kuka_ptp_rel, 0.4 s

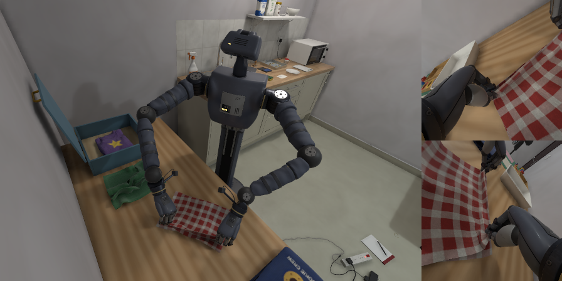R joints 72 31 -99 68 100 -26 -39, 648 -108 838, 17 1 -98, 46 88 9, 0, tips 13 46 123, 22 51 126, 3 49 127, -12 47 122, -28 49 109. L joints 74 35 -107 83 26 -33 79, 647 134 837, 15 -10 -98, -96 21 -17, 0, tips 15 -43 124, 22 -51 126, 5 -47 125, -13 -46 122, -28 -49 109. Torso joints 741. Base. Camera 1068 160 1690, -76 -20 -62, -32 94 9

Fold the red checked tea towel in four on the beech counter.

R: PTP_REL {A1 -2.31, A2 -2.05, A3 2.39, A4 -4.66, A5 2.33, A6 -0.88, A7 -4.93}
L: PTP_REL {A1 -1.11, A2 -2.01, A3 0.04, A4 -3.99, A5 -0.04, A6 1.49, A7 -0.63}
L: GRIP(0.5)
